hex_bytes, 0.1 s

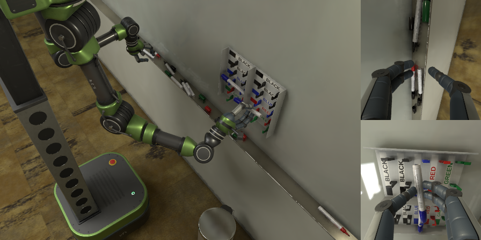R 244 891 832, 81 0 58, 8 99 -11, 9, tips 0 -15 144, 12 11 146, -12 11 146. L -193 1084 1431, 52 78 35, -66 63 -41, 29, tips 0 24 145, 12 -22 146, -12 -23 147. Base. Camera 1153, -1 75 66, 100 2 0

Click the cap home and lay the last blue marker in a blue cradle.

8147FD80080780782CFF2800800800800800800800800800800800800800800800C54800800800800800800800800800800800800
